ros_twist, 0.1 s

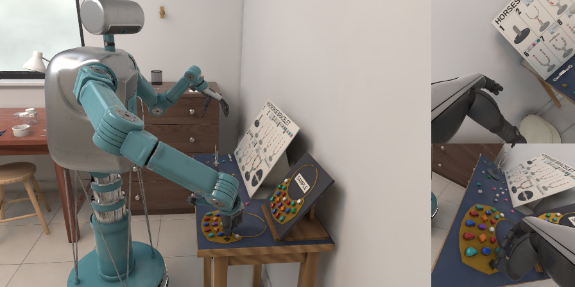R 474 -463 11, 0 -1 -100, 51 86 0, 0, tips 18 37 106, 19 55 108, 6 44 74. L 479 279 158, 0 0 -100, -100 0 0, 96, tips 15 12 123, 21 -106 124, 4 -106 125. Base. Camera 360 -1212 581, 8 93 -36, 100 -8 2

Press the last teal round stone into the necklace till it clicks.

right_twist: {linear: {x: -0.003, y: 0.005, z: -0.030}, angular: {x: 0.00, y: 0.00, z: 0.00}}
right_gripper: {position: 0.000}
right_thumb: {thumb_x: 0.000, thumb_y: 0.000, thumb_z: 0.000}
right_index: {index_x: 0.000, index_y: 0.000, index_z: 0.000}
right_middle: {middle_x: 0.000, middle_y: 0.000, middle_z: 0.000}
left_twist: {linear: {x: 0.000, y: 0.000, z: 0.000}, angular: {x: 0.00, y: 0.00, z: 0.00}}
left_gripper: {position: 0.096}
left_thumb: {thumb_x: 0.000, thumb_y: 0.000, thumb_z: 0.000}
left_index: {index_x: 0.000, index_y: 0.000, index_z: 0.000}
left_middle: {middle_x: 0.000, middle_y: 0.000, middle_z: 0.000}
cmd_vel: {linear: {x: 0.000, y: 0.000}, angular: {z: 0.00}}
